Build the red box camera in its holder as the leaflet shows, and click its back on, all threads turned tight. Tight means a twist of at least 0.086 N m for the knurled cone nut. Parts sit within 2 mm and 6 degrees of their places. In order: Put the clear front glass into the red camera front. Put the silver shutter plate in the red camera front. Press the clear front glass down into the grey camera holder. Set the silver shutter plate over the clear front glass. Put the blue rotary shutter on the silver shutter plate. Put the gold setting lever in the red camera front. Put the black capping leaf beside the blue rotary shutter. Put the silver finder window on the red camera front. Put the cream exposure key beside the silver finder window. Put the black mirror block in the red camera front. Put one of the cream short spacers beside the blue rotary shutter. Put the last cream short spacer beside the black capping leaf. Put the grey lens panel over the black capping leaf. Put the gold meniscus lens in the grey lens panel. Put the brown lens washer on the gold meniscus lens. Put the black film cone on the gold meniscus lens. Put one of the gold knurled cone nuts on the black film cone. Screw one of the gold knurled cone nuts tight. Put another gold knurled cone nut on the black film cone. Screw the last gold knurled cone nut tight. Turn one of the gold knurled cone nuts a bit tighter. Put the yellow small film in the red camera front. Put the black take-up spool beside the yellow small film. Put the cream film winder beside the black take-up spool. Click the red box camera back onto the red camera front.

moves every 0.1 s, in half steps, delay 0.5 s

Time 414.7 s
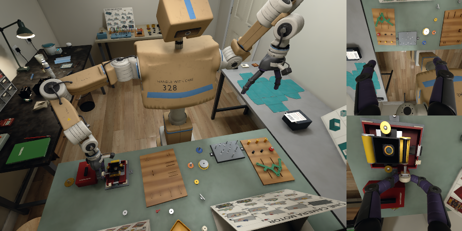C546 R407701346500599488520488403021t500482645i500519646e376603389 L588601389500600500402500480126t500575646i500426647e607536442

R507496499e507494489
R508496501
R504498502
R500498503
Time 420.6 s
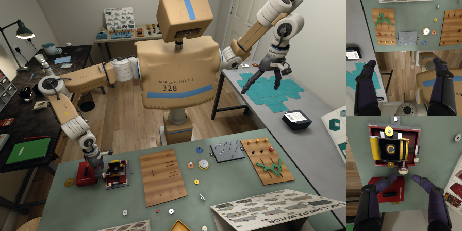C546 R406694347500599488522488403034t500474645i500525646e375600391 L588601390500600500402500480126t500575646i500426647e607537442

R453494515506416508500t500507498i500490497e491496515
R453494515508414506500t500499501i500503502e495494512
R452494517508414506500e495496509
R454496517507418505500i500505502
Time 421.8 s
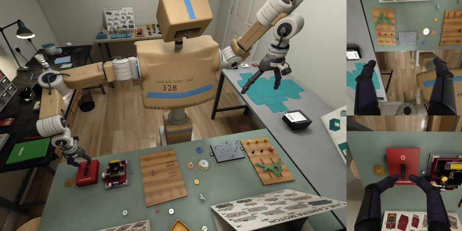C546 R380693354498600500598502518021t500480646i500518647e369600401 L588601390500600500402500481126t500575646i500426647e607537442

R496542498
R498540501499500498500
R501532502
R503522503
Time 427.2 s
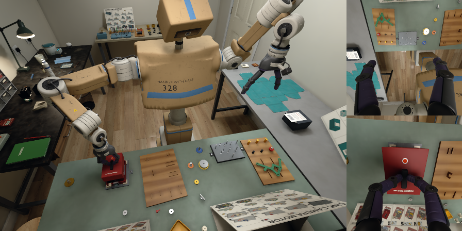C546 R419688354500600501598499520007t500488645i500512646e380597383 L588601390500600500402500480126t500575646i500426647e607537442

R500522503
R500524503
R501518502
R503512503
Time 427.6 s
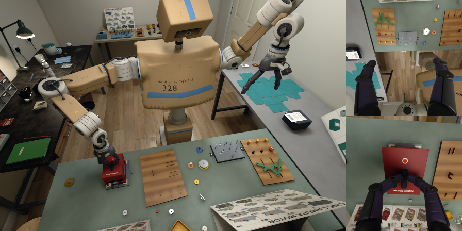C546 R419689354500600500598499520007t500488645i500512646e381597383 L588601390500600500402500480126t500575646i500426647e607537442

R503508503
hold
hold
hold
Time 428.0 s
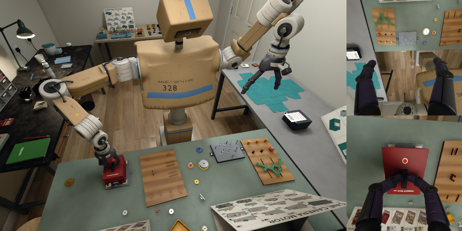C546 R419693354500600501598499520007t500488645i500512646e381599382 L588601390500600500402500480126t500575646i500426647e607537442

R501500502
R501506502
R501508502
R501512502
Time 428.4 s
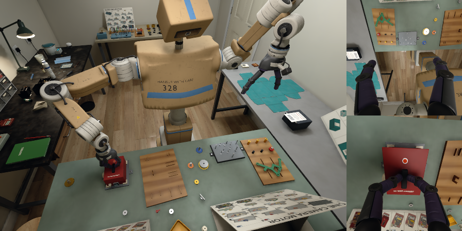C546 R419696354500600501598499520007t500488645i500512646e381600382 L588601390500600500402500480126t500575646i500426647e607537442

R501516502
R500518503
R500514503
R500508503
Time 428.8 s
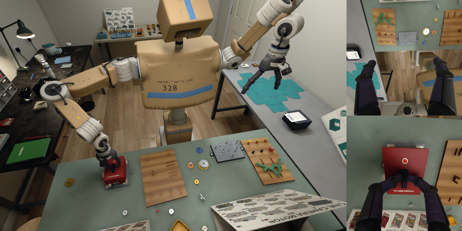C546 R419696354500600500598499520007t500488645i500512646e382601382 L588601390500600500402500480126t500575646i500426647e607537442

R500500503
R500494503
R501492504
hold
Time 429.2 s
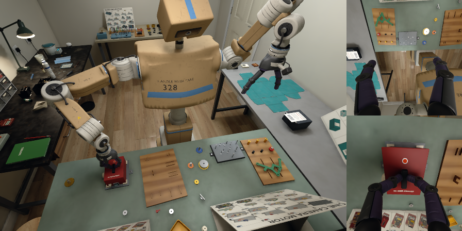C546 R419697354500600500598500520007t500488645i500512645e382601381 L589601390500600500402500480126t500575646i500426647e607537441

hold
hold
R501494502
hold
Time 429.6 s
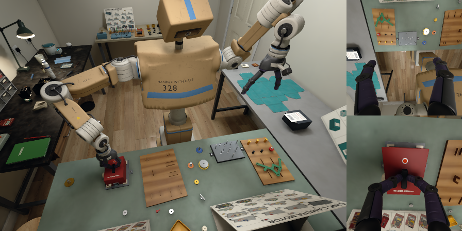C546 R419696354500600501598499520007t500488645i500512646e382601382 L588601389500600500402500480126t500575646i500426647e607537441

hold
hold
hold
R503490503
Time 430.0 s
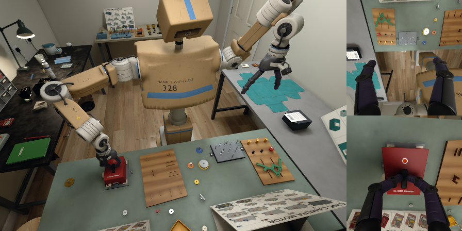C546 R419696354501600500598499520007t500488645i500512646e381601382 L588601390500600500402500480126t500575646i500426647e607537442

R503488503
hold
R500492503
hold
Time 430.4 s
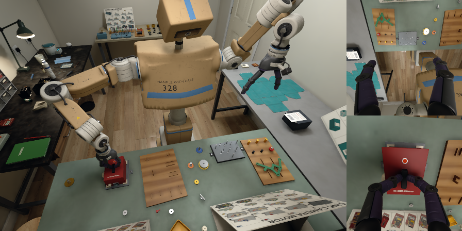C546 R419696354501600501598499520007t500488645i500512646e381601382 L588601390500600500402500480126t500575646i500426647e607537442

R501494502
hold
hold
hold
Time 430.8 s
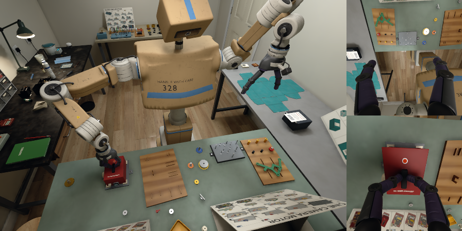C546 R419696354501600500598499520007t500488645i500512646e381600382 L588601390500600500402500480126t500575646i500426647e607537442

hold
R503498503
R503500503
hold
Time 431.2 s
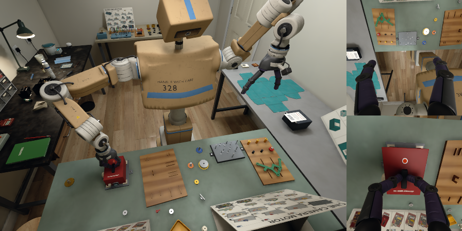C546 R419695354501600500598499520007t500488645i500512646e381600382 L588601390500600500402500480126t500575646i500426647e607537442

R500496503
hold
hold
hold
hold
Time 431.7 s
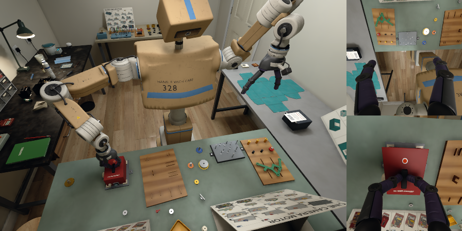C546 R419696354501600501598499520007t500488645i500512646e381601382 L588601390500600500402500480126t500575646i500426647e607537442

Rt500515493i500478489
Rt500503499i500496499
Rt500498500i500502500
Rt500496500i500503500
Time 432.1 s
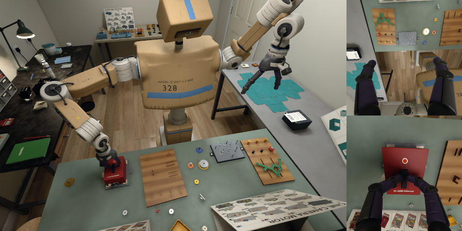C546 R419696354501600500598499520007t500488645i500512646e381601382 L588601390500600500402500480126t500575646i500426647e607537442

Rt500496499i500503499
hold
R501498502t500498500i500503500
hold
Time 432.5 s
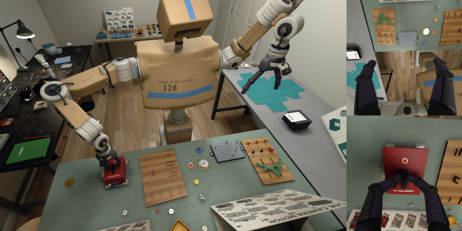C546 R419696354501600500598499520009t500487645i500513646e381601382 L588601390500600500402500480126t500575646i500426647e607537442

Rt500499501i500502501
Rt500499501
hold
Rt500499500i500501500
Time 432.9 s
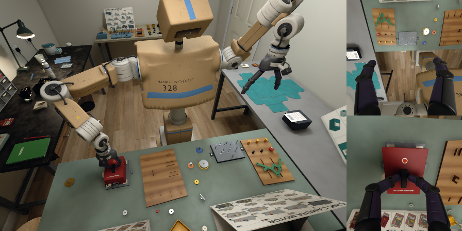C546 R419696354501600500598499520017t500483645i500516646e381601382 L588601390500600500402500480126t500575646i500426647e607537442

hold
R501492502
R501482502
R501474504
R501468504
R503470503
R503482500
hold
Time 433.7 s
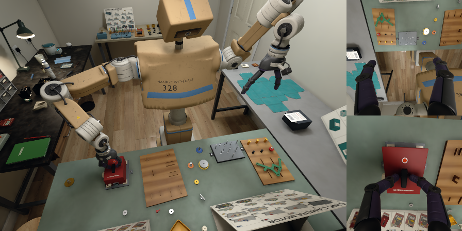C546 R419695354501600500598499520022t500480646i500519646e381601382 L588601390500600500402500480126t500575646i500426647e607537442

hold
hold
R498484520
R492468538
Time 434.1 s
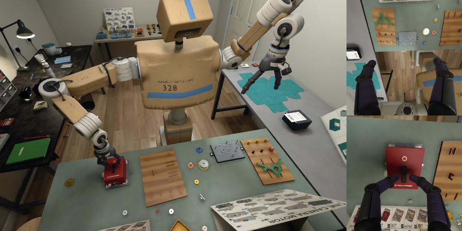C546 R419690354501600500598499520022t500480646i500519646e380599383 L588601390500600500402500480126t500575646i500426647e607537442

R489456553
R490450563e472480541
R488446567e474478544
R489446566e471480547
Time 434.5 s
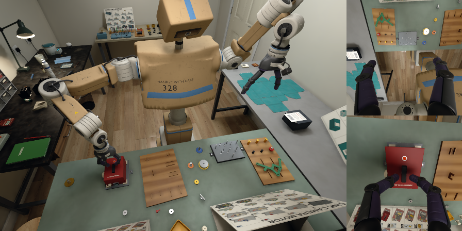C546 R419690354500600501598499520022t500480646i500519646e381598383 L588601389500600500402500480126t500575646i500426647e607537442

R492456556e478478539
R494464544e489476527
R498478525e493480514
Re498490501
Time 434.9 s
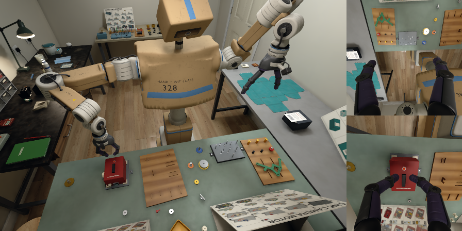C546 R417681365501600500598499520022t500480646i500519646e375596391 L588601390500600500402500480126t500575646i500426647e607537442

hold
hold
hold
hold
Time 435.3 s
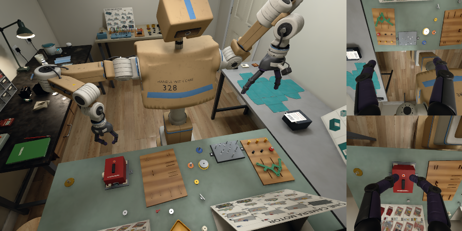C546 R415672375501600499598500520022t500480646i500519646e370592400 L588601390500600500402500480126t500575646i500426647e607537442

hold
hold
hold
hold
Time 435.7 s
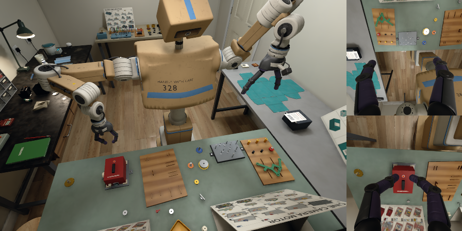C546 R415672376501600500598499520022t500480646i500519646e370591400 L588601389500600500402500480126t500575646i500426647e607537441

hold
hold
hold
hold
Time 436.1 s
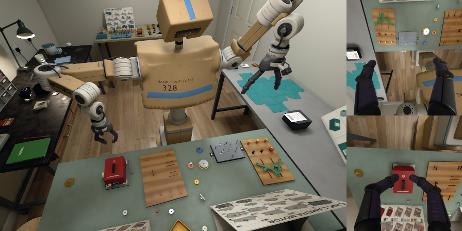C546 R415672376500600500598499520022t500480646i500519646e370591400 L588601390500600500402500480126t500575646i500426647e607537442

hold
hold
hold
hold
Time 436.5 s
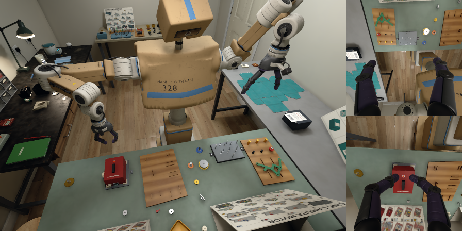C546 R415672376500600500598499520022t500480646i500519646e370591400 L588601390500600500402500480126t500575646i500426647e607537442

done
